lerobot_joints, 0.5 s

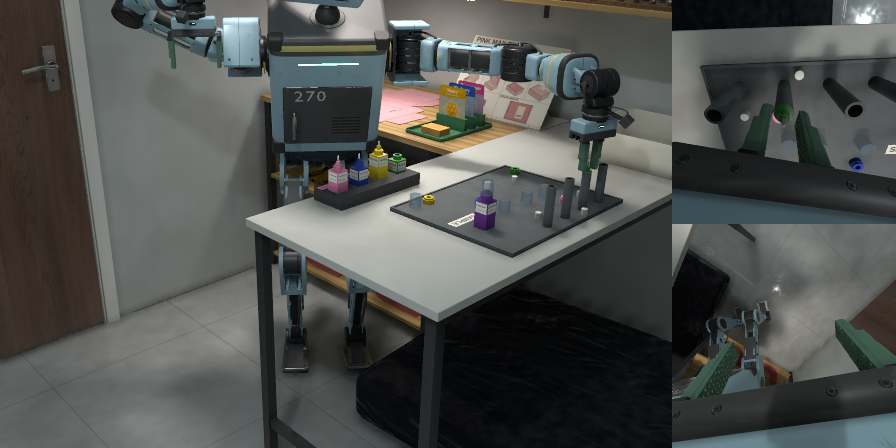R joints 52 113 17 132 133 -103 46, 268 -360 338, 0 0 -100, 0 -100 0, 110. L joints 122 58 -91 42 -90 92 8, 558 632 128, 0 0 -100, 40 -92 0, 28. Torso joints 372. Base. Camera 2297 -124 736, -92 6 -40, 7 100 0
{"right_j1.pos": 51.6, "right_j2.pos": 112.5, "right_j3.pos": 17.1, "right_j4.pos": 131.7, "right_j5.pos": 133.4, "right_j6.pos": -102.6, "right_j7.pos": 45.7, "right_grip.pos": 100, "left_j1.pos": 121.8, "left_j2.pos": 58.2, "left_j3.pos": -91.1, "left_j4.pos": 42.4, "left_j5.pos": -90.0, "left_j6.pos": 91.6, "left_j7.pos": 7.5, "left_grip.pos": 25, "t1.pos": 371.6, "forward.pos": 0.0, "left.pos": 0.0, "turn_left.pos": 0.0}

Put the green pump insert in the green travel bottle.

{"right_j1.pos": 51.6, "right_j2.pos": 112.5, "right_j3.pos": 17.1, "right_j4.pos": 131.7, "right_j5.pos": 133.4, "right_j6.pos": -102.6, "right_j7.pos": 45.7, "right_grip.pos": 100, "left_j1.pos": 121.5, "left_j2.pos": 58.2, "left_j3.pos": -91.0, "left_j4.pos": 42.4, "left_j5.pos": -89.9, "left_j6.pos": 91.3, "left_j7.pos": 7.5, "left_grip.pos": 7, "t1.pos": 371.6, "forward.pos": 0.1, "left.pos": 0.0, "turn_left.pos": 0.0}
